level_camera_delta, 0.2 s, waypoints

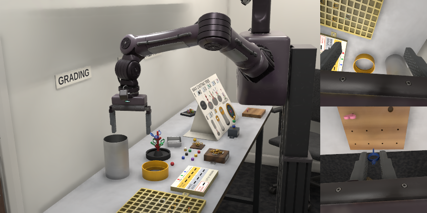R 587 595 2243, 11 97 -19, 45 12 89, 21. L -109 423 1218, 0 100 0, -98 0 20, 110. Base. Camera 696, -1 27 96, 100 2 0

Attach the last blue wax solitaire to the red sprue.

R456476457486500510499 L500500499500500500500 B500500500
